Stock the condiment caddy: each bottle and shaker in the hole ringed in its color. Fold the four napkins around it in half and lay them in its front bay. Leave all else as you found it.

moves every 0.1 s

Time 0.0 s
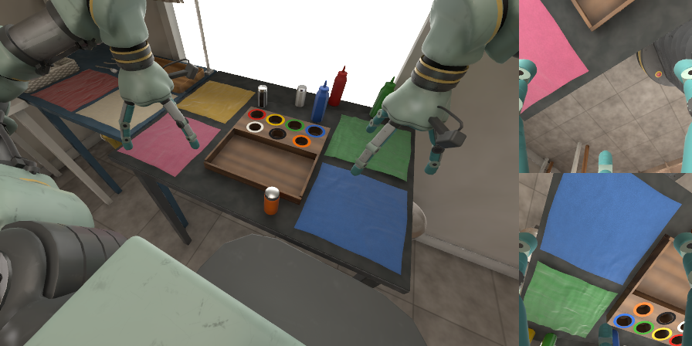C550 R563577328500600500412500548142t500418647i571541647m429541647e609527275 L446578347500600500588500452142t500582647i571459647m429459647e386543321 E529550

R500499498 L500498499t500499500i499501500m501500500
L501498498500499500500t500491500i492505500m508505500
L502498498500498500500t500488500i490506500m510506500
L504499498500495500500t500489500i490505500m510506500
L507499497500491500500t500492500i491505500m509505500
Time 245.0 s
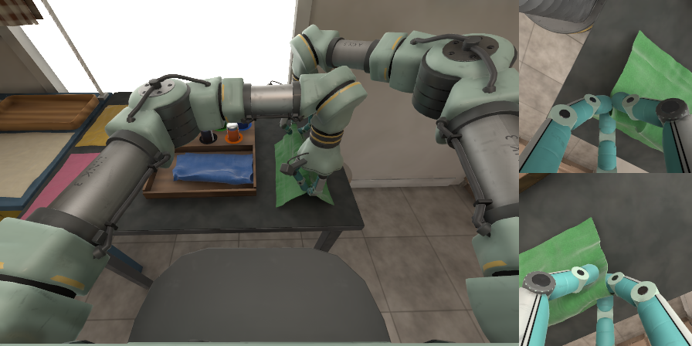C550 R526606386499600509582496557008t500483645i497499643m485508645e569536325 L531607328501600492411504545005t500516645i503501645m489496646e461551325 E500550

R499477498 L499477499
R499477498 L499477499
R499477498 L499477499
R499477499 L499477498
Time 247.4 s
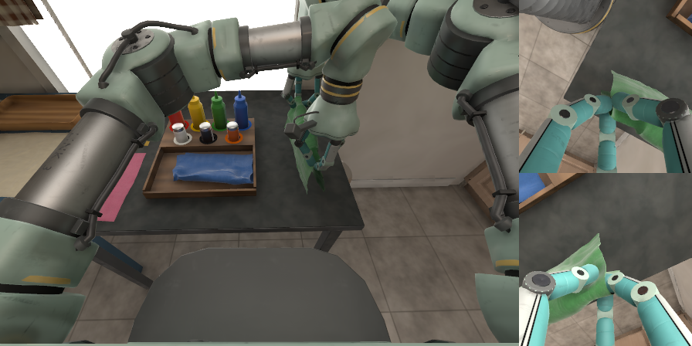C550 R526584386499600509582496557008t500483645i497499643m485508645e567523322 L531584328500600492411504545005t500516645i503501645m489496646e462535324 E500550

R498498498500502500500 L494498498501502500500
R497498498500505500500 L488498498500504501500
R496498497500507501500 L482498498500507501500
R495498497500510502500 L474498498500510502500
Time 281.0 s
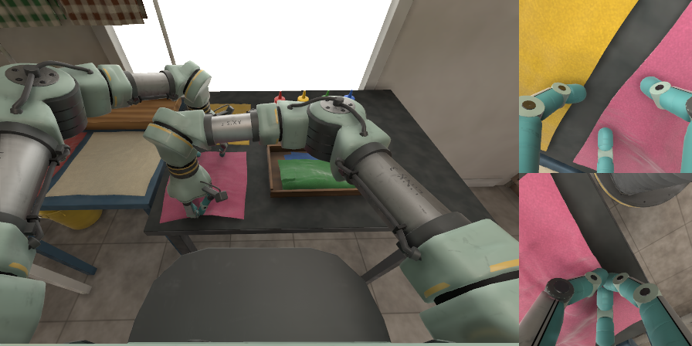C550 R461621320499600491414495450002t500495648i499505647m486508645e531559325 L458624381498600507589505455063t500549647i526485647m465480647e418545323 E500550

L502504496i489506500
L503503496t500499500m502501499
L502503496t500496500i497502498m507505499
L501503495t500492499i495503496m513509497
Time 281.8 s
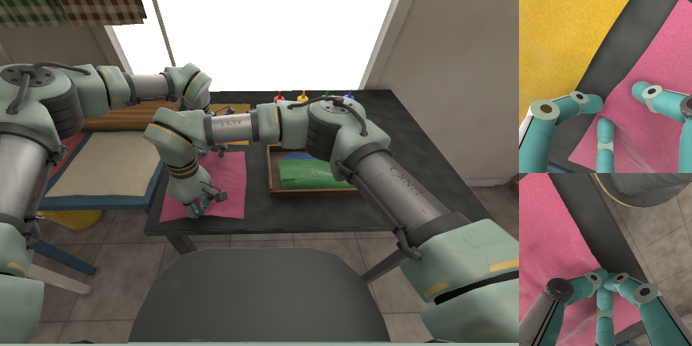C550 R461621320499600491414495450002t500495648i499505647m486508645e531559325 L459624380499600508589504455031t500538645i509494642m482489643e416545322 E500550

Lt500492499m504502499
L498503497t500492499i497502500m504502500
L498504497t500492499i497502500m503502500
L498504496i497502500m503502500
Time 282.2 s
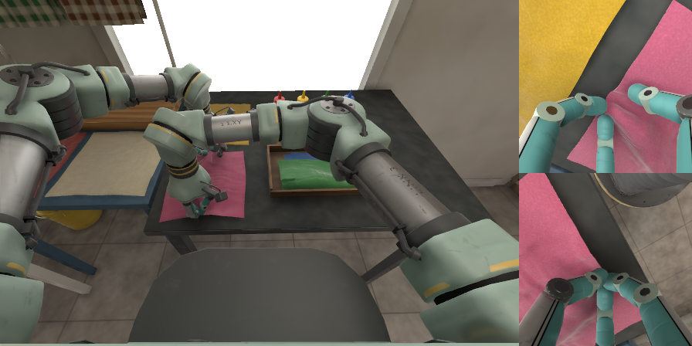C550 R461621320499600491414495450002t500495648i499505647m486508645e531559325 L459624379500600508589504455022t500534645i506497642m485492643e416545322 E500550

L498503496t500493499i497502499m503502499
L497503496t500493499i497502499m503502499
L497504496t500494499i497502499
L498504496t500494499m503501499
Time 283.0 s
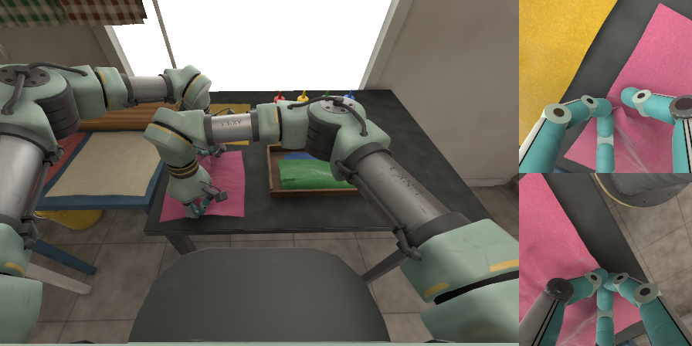C550 R461621320499600491414495450002t500495648i499505647m486508645e531559325 L459624378500600508589504455011t500527644i502500642m490494643e415545322 E500550

L498504497i496501499
Lt500495499m503502499
Lt500495499i496501499m503502499
L497503498m504502499
hold
Lt500496499i496501498
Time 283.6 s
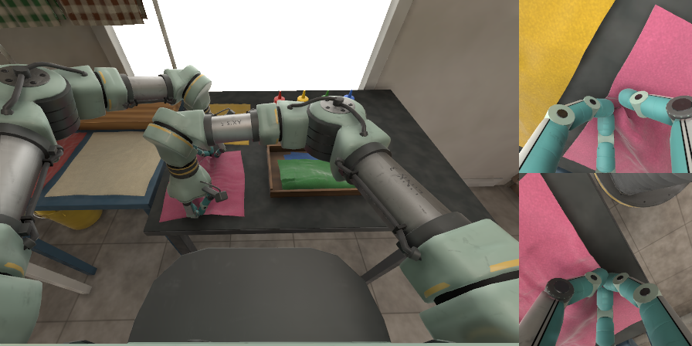C550 R461621320499600491414495450002t500495648i499505647m486508645e531559325 L459625378499600508589504455009t500524644i501502642m490495643e415545322 E500550

Lm505502498
Lt500496500
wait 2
Lt500496499i495501498m505502498
Lt500495499
hold
Li495500498m505502498
Lt500496499m506503497
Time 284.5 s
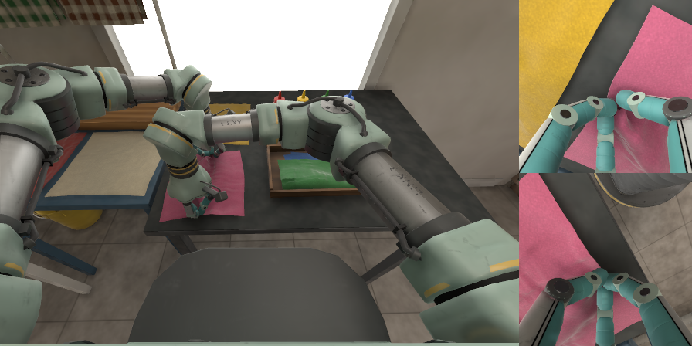C550 R461621320499600491414495450002t500495648i499505647m486508645e531559325 L459625378499600508589504455008t500521644i499504641m491495644e415545322 E500550

hold
Lt500496499
Li495499499
hold
hold
Lt500496499
R500499500
hold
Lm505504497
Li497498499
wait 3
R500498499 L498501499
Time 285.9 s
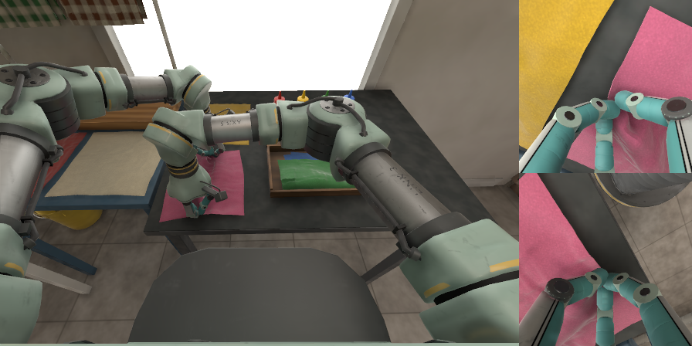C550 R460621320499600491414495450002t500495648i499505647m486508645e531559325 L459625378499600508589504455008t500520644i496506641m493494643e415545322 E500550

R500497499 L498499499
R501495499 L499497499
R501494499 L499494499
R501493499 L501491498i497498499
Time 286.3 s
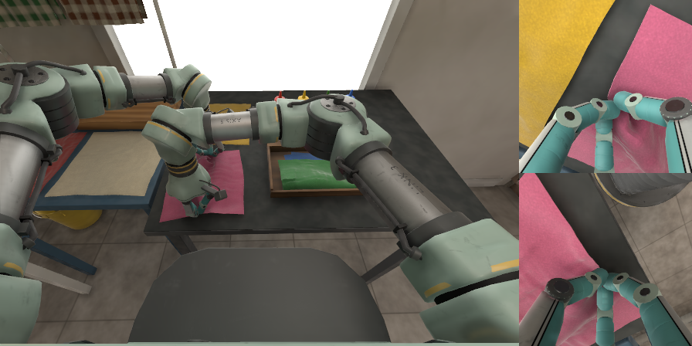C550 R460620320499600491414495450002t500495648i499505647m486508645e531558324 L458624377499600508589505455007t500518644i496506640m493494643e415545321 E500550

R501493499 L501489498t500497499m505505497
R501493498 L502488498
R501493498 L501489499
R501494499 L501491499t500501503i504494506m498501503
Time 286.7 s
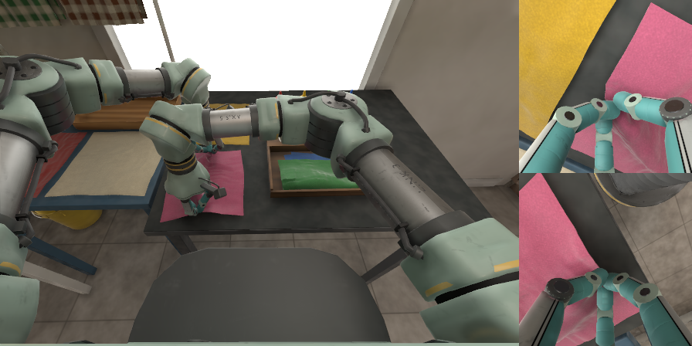C550 R460618320499600491414495450002t500495648i499505647m486508645e531557325 L458620377498600508589505455007t500518644i496506640m493494644e415542321 E500550

L501494499
Lt500499502m499502502
Lt500496500m503504500
Lt500495500i504496501m505504499
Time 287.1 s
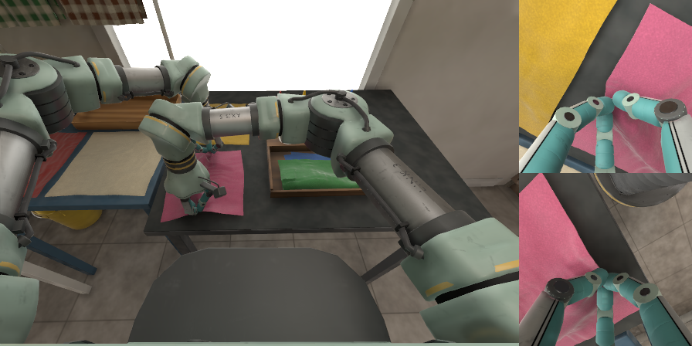C550 R460617320499600491414495450002t500495648i499505647m486508645e531556324 L458620377498600508589505455004t500517647i501502646m491493648e415542321 E500550

Lt500495500m506504499
Rt500510494i490490492m508496496 Lt500499500i512491501m495499499
Rt500492501i506500500m496503501 Lt500509500i518487501m487494499
Rt500462503i535517503m474516503 Lt500518500i523485500m480489499
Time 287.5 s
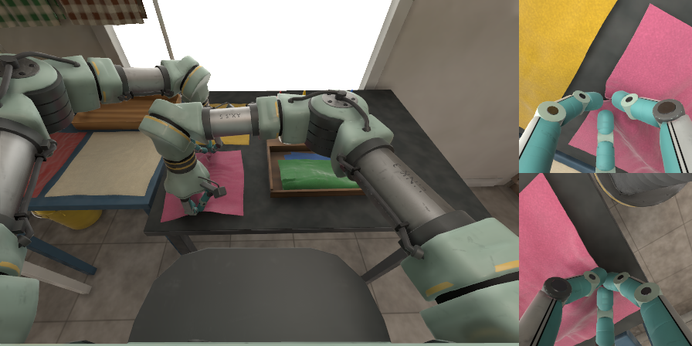C550 R460617320499600491414495450006t500490648i502505647m484509646e531556324 L459620377498600508589505455019t500519647i514492647m485492647e415542321 E500550

R501499498t500445500i552526500m461523502 Lt500525500i525485500m477486500
Rt500456498i546523499m465520500 Lt500526500i525485500m476486500
Rt500475496i529514496 Lt500527500i525485500m475486500
Lt500523499i522487499m478487499
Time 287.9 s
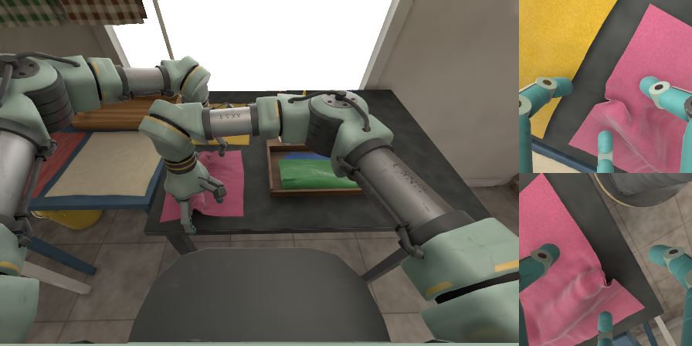C550 R460617320499600491414495450105t500439647i551530648m447530647e531556324 L459620377498600508589505455086t500552647i544475647m457475647e415542321 E500550

Rt500497499
hold
hold
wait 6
R501499498 L501498500
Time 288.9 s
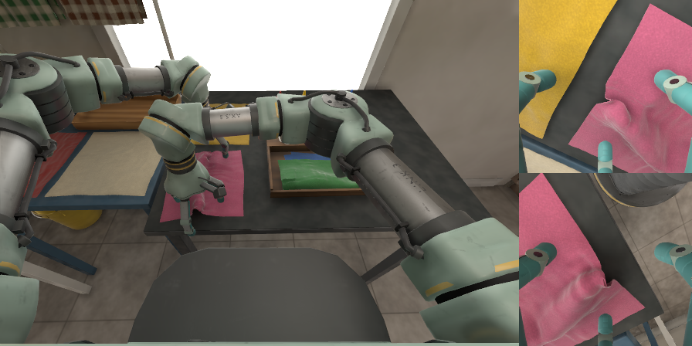C550 R460617320499600491414495450109t500437647i554531647m446531647e531556324 L459620377498600508589505455109t500562646i554468646m446468646e415542321 E500550

R501499497 L501498501
R501500496 L501499501500501500500
R501500496 L502499501
R501500496 L502499501
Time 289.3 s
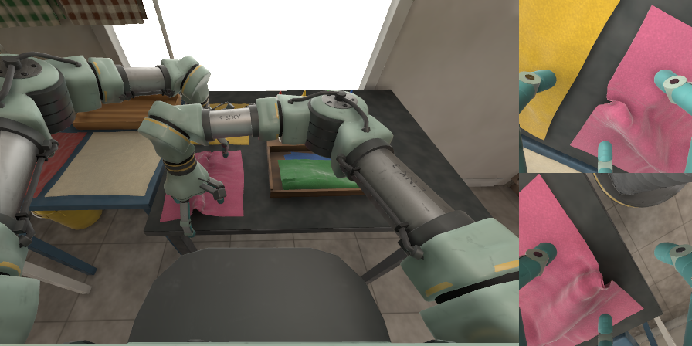C550 R460618319499600491414495450109t500437647i554531647m446531647e531556324 L458620378499600508589505454109t500562646i554468646m446468646e415542321 E500550

R501500496 L502498501
R501500496 L501498501
R501500496 L501498501
L501498502
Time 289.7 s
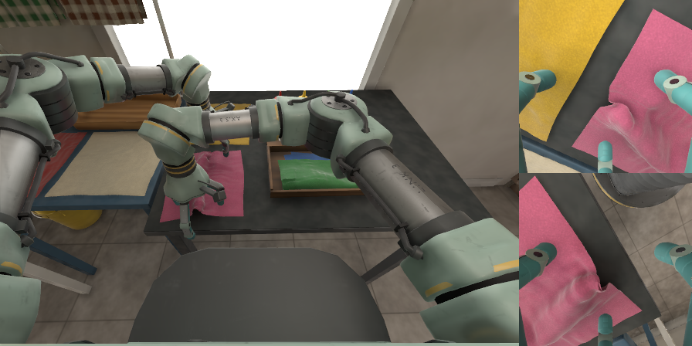C550 R460618318499600491414495450109t500437647i554531647m446531647e531557324 L459620379499600508589505454109t500562646i554468646m446468646e416542321 E500550

R501499496 L501499502500501500500
R501499496
R501500496 L501499501
R500500496 L502498501
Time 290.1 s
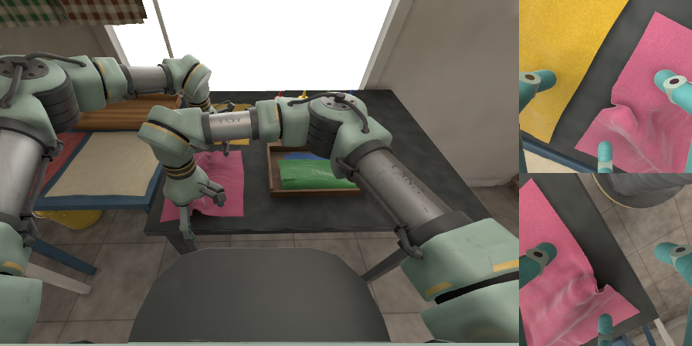C550 R460618317499600491414495450109t500437647i554531647m446531647e531557324 L459620380499600507588505453109t500562646i554468646m446468646e417542322 E500550

R500500496 L502498501
R501500496 L502498501
R501500496 L501498501
L501498501500501500500
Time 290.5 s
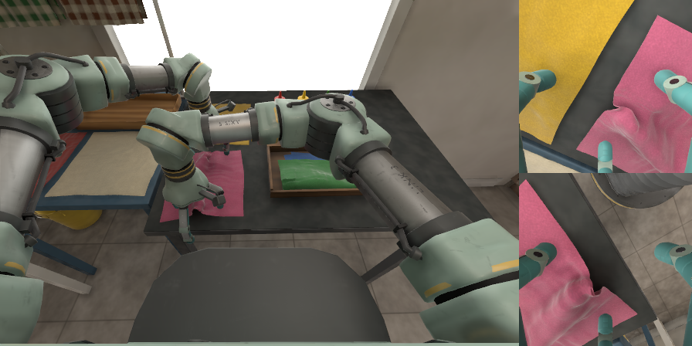C550 R460619316499600491414495450109t500437647i554531647m446531647e531558324 L459619381499600508588505453109t500562646i554468646m446468646e418542322 E500550

R501499497 L501499501
R501499496 L502499501
R501500496 L502499501
R501500496 L502498501
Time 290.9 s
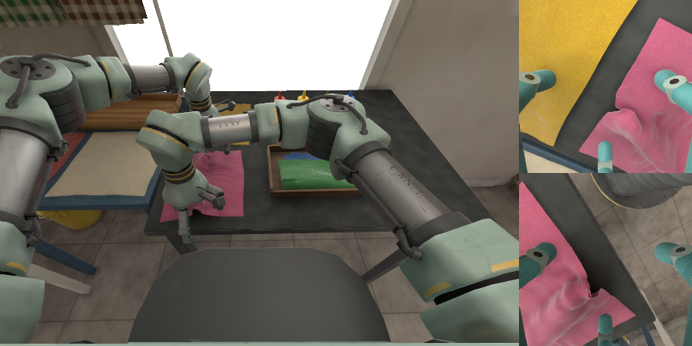C550 R460619315499600491414495450109t500437647i554531647m446531647e531558324 L459620382499600507588504452109t500562646i554468646m446468646e419543322 E500550

L501498500501501501500
R501499497 L501498500
hold
R501499498 L501498500500500500500
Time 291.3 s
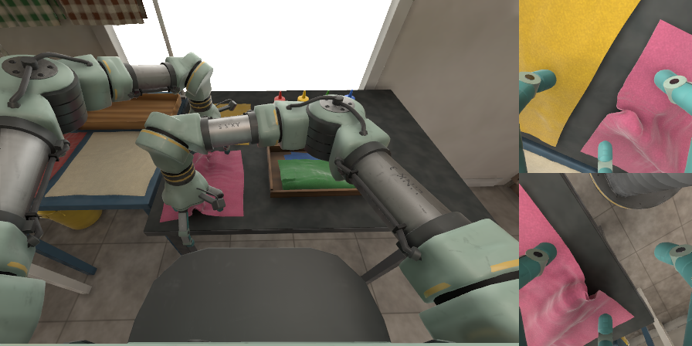C550 R460619314499600491414495450109t500437647i554531647m446531647e531558324 L460619382498600508587505452109t500562646i554468646m446468646e419543323 E500550

hold
hold
Rt500502500i499500500m501500500 Lt500498500i498501500m502501500
Rt500508500i496498500m504498500 L500499498t500493500i495503500m505503500
Rt500507500
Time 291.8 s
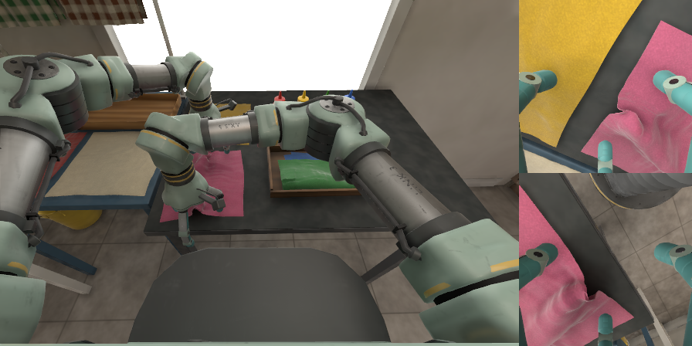C550 R460619314499600491414495450106t500440647i553531647m447531647e531558324 L460619382498600508587505452105t500560646i553469646m448469646e420543323 E500550

R502499499t500503500i496497500m504497500 L500499498500499500500t500496500i495503500m505503500
R502499500500499500500i496498500m504498500 L500499499
R503499501i497498500m503498500 L499499499500499500500
R503499501t500501500 L499499499500498500500t500502501i498501501m502502501
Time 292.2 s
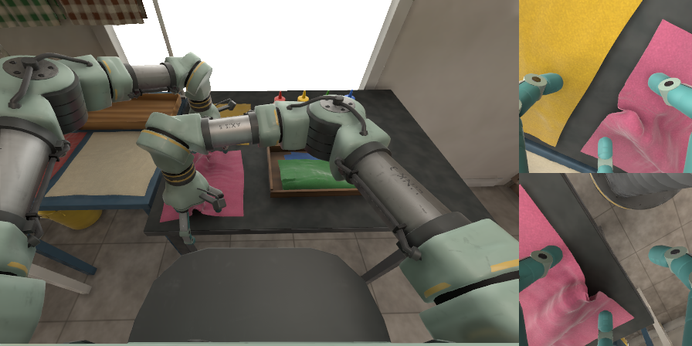C550 R461620315499600491414495449097t500443647i549528647m451528647e531558324 L459620382499600508588505453096t500556646i548472646m452472646e419543323 E500550

R503499501500499500500t500501500i496498500m504498500 L498499498t500498500i493504500m506504500
R503499501500498500500t500505500i491495500m509495500 L499499498500498500500t500498500i500500501m500500501
R503499501t500501500i498499500m502499500 L499499498t500498500m498499500
R504500501501498500500i503501500m497501500 L499498499500498500500i503498500m497498500
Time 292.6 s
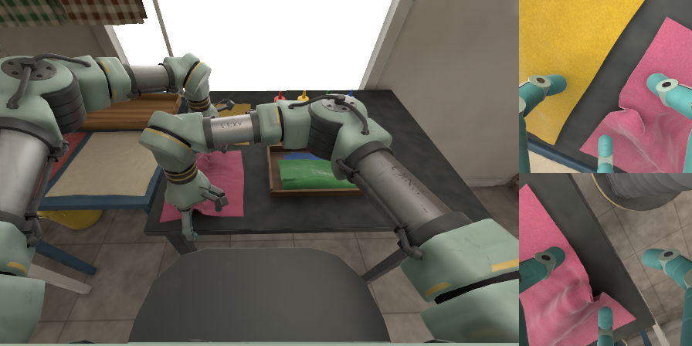C550 R461620315499600491415495448085t500446647i543525647m457525647e532558325 L458620382499600508589505455092t500555646i546473647m454473647e419543322 E500550

Rm495503500 L499499499
R503500501500498500500i503502500 L498499499500498500500
R503501501 L498499498500498500500
R503502501500499500500 L498500498
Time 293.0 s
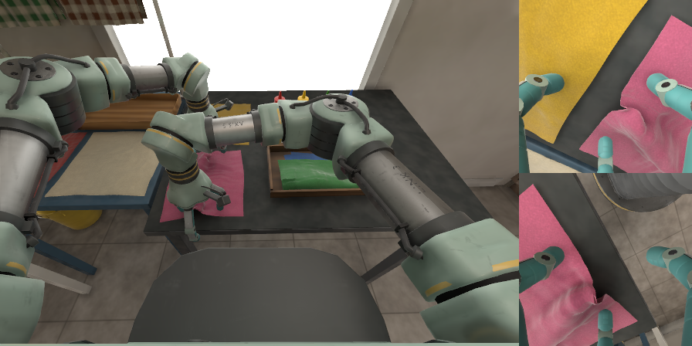C550 R462620316500600491416495446093t500445647i547527647m453527647e532558325 L457620382498600507590505457094t500555647i547472647m452472647e418543322 E500550

R502503499 L500501498501499501500
R501502499 L500503499501499501500
R501502499 L501503499
R501502499 L501504499
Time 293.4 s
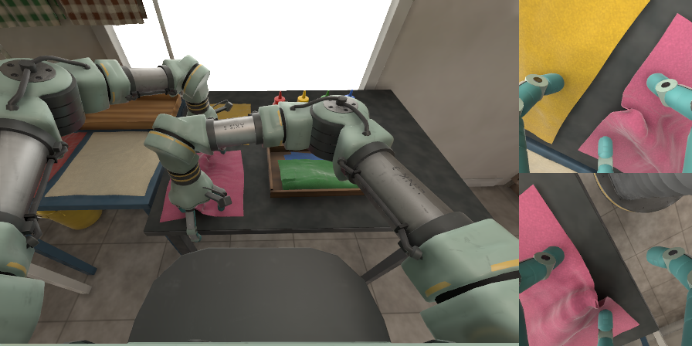C550 R463621316500600491416495446093t500445647i547527647m452527647e533559325 L457621382498600508591505458094t500555647i547472647m452472647e418544322 E500550

R501503499 L501503499500500500500
L501502499
R501501499
L501500498
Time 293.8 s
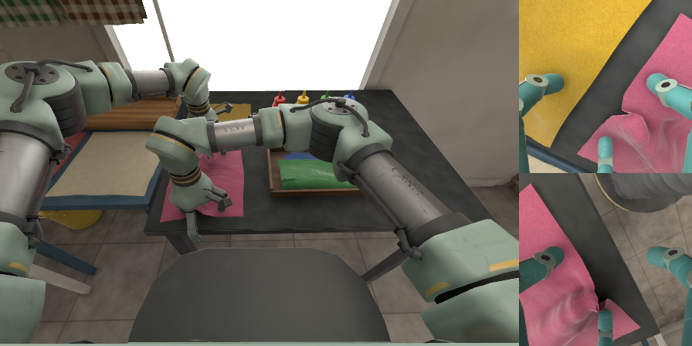C550 R463623316500600491416495446093t500445647i547527647m452527647e533560325 L457623382498600508591505458094t500555647i547472647m452472647e418545322 E500550

hold
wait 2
R500499499
R500501499 L501501499
R501503499 L501504499
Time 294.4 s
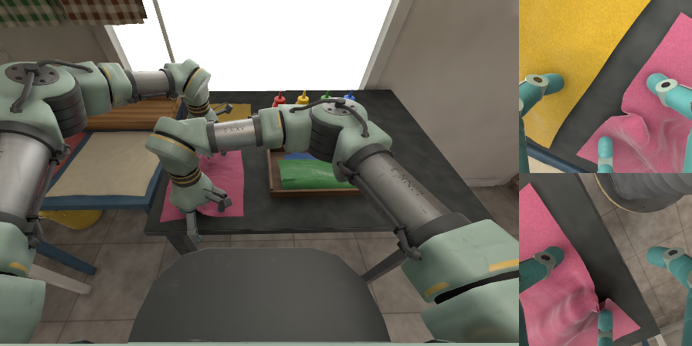C550 R462623316500600491416495446093t500445647i547527647m452527647e533560325 L457623382498600508591505458094t500555647i547472647m452472647e418545322 E500550

R501504498 L501505499
R501503499 L500505499
R501504499
R501503499 L500504499
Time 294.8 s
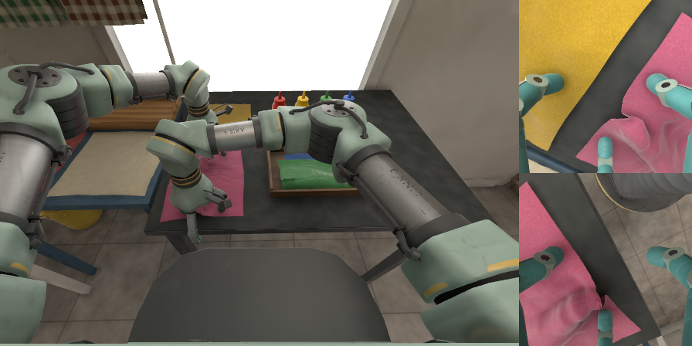C550 R462624317499600492416495446094t500445647i547527647m452527646e532560325 L457624383498600508591505458094t500555646i547472647m452472646e418546323 E500550

L500503499
hold
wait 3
R501502499t500509500i493496500m508496500 Lt500491500i493504500m508505500
R501502500t500513500i490494500m511494500 L501503498t500487500i490506500m511506500
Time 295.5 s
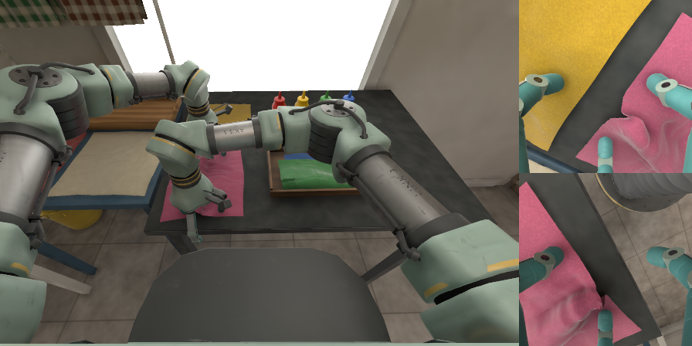C550 R462624317500600492416495446092t500445647i546527647m453527646e532560325 L457624383499600508591505458093t500555646i546473647m453472646e418546323 E500550

R501502500499500499500i490494500 Li490506500
R501502500t500498500i490494500m510493500 L499503497t500501500i490506500m510506500
Ri496497500m510493500 Lt500499500i498501500m503502500
R501502500i496497500m500499500 L498502497t500494499i496503499m504503499
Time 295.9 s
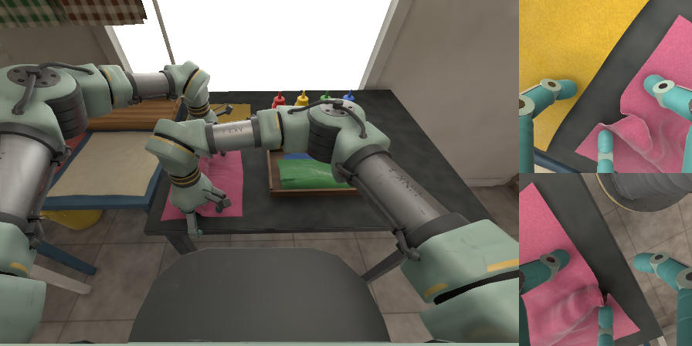C550 R462624317500600492416496446075t500449647i535520647m460524647e532560325 L457624382499600508591504458075t500553647i535479647m462479646e418546323 E500550

R502503501t500503500i498499500m501499500 L500502496t500489499i493504498m508504499
Rt500508499i494497498m505497499 L500503496t500487499i490506498m511506498
R502502502t500512499i490495497m510494499 L499502497t500487499i491505498m510506498
Rt500512499i490494497m512491498 L498502497500500501500t500488499i492505498m508505498
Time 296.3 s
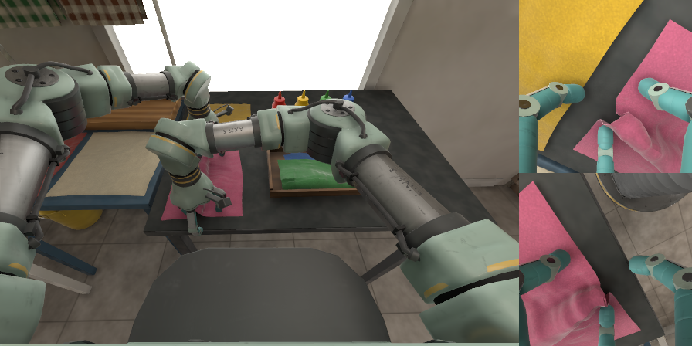C550 R462624318500600492416496446067t500453646i529517645m462524646e532560325 L458624381499600508591504458057t500545646i527484645m471484645e417546323 E500550

R501502501t500511499i491495498m512491498 L498503497t500488499i493504499m507504499
R501502500t500510499i493496499m510493498 L498503497t500489499i494503499m506503499
R500502500t500510499i494496499m507496499 L498502497t500490499i495503500m505503500
R499502500t500510498i495497499m506497499 L497502497t500491499
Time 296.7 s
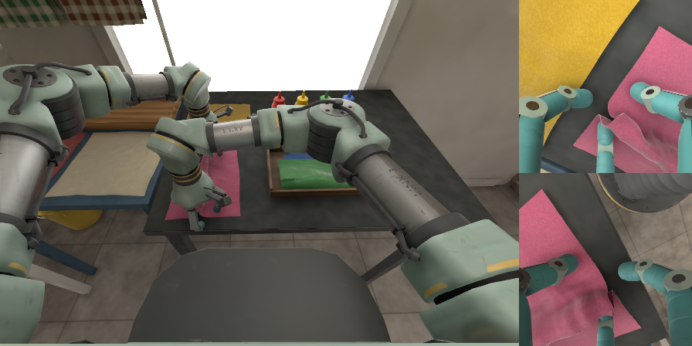C550 R462624319501600492416497446044t500461646i520511643m475515644e531560325 L458624381499600508591504458040t500536645i520489643m478488644e416546322 E500550

Rt500510499i496498500m504497500 Lt500494500i500500501m501500501
Rt500506500i499500501m501499501 L497503498m499499501
Ri501501502m499500502 Li502499501m498499501
Rt500503500m498501501 Lt500497500i503499501m498499501
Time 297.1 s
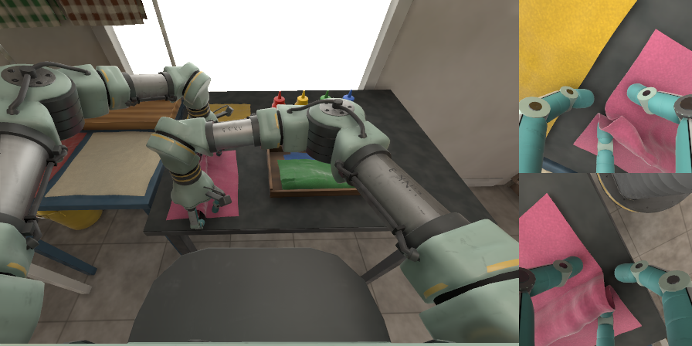C550 R462624319501600492416497446037t500465646i517510644m478513645e531560325 L458624380499600508591504458038t500534646i519489644m479488645e416545322 E500550

Rt500503500i502501501m498501501 Lt500498500i503498501m497499501
Ri502501501m497501501
Rt500502500i502501501m497502501 Lt500499500i502499501m498499501
Ri502501501
R500502499t500505500i498499500m501500500 L497503498500500501500t500496500i497502500m503501500
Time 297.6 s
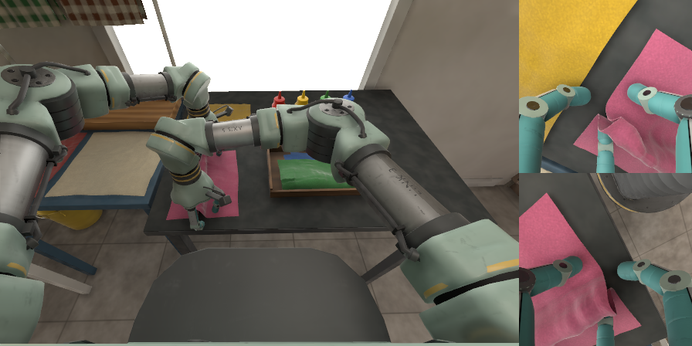C550 R462624319501600492416497446041t500465646i520512646m476514645e531560325 L458624380499600508591504458042t500534646i523487646m476487646e416546322 E500550

R500501500t500508498i493496497m505497498 L498503497t500492499i493504498m507504498
Rt500510498i491495496m507496497 L498502497t500490498i491505497m509505497
R499501500t500510498m507496498 L498502497t500490498i492504497m508504497
R499501500t500507499i495497499m505497499 L497502497t500491498i494503498m506503498
